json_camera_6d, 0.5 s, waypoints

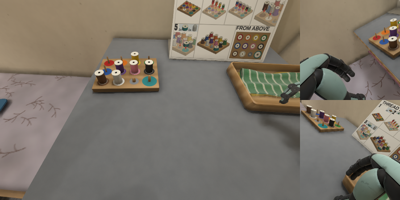R 343 21 264, -34 67 66, -38 -74 55, 44, tips 13 11 105, 18 67 105, 4 68 105. L -366 -35 244, 33 57 76, 3 79 -61, 36, tips 13 -15 104, 18 -64 105, 3 -64 105. Base. Head 0 28. Camera 316, 0 -60 -80
{"right": {"position": [0.343, 0.021, 0.264], "rotation": [-0.857, 0.066, -0.511, -0.384, -0.744, 0.548], "gripper": 0.044, "thumb": [0.013, 0.011, 0.105], "index": [0.018, 0.067, 0.105], "middle": [0.004, 0.068, 0.105]}, "left": {"position": [-0.366, -0.035, 0.244], "rotation": [0.945, -0.224, -0.239, 0.034, 0.793, -0.608], "gripper": 0.036, "thumb": [0.013, -0.015, 0.104], "index": [0.018, -0.064, 0.105], "middle": [0.003, -0.064, 0.105]}, "base": [0.000, 0.000, 0.000], "head": [0.000, 0.489]}

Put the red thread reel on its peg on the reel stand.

{"right": {"position": [0.431, 0.046, 0.256], "rotation": [-0.832, 0.096, -0.546, -0.436, -0.721, 0.538], "gripper": 0.044, "thumb": [0.013, 0.011, 0.105], "index": [0.018, 0.068, 0.105], "middle": [0.004, 0.068, 0.105]}, "left": {"position": [-0.367, -0.035, 0.245], "rotation": [0.945, -0.224, -0.238, 0.035, 0.793, -0.608], "gripper": 0.037, "thumb": [0.013, -0.016, 0.105], "index": [0.018, -0.064, 0.105], "middle": [0.003, -0.064, 0.105]}, "base": [0.000, 0.000, 0.000], "head": [0.000, 0.489]}
